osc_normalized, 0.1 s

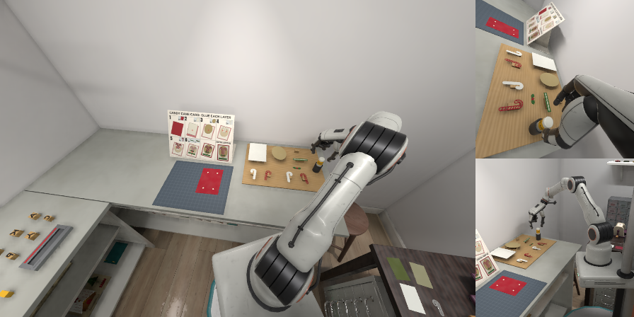R 483 -496 937, 1 0 -100, 86 51 1, 44, tips 21 22 177, 22 111 178, 9 62 105, -14 57 94, -30 55 85. Base. Camera 17 131 1566, 66 -20 -72, -29 -96 0

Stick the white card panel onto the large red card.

[0.090, 0.111, 0.020, 0.008, 0.007, 0.061, 0.09, 0.003, -0.012, 0.000, 0.000, 0.012, 0.000, 0.000, 0.000, 0.000, 0.000, 0.000, 0.000, 0.000, 0.000, 0.000, 0.000, 0.000, 0.000]
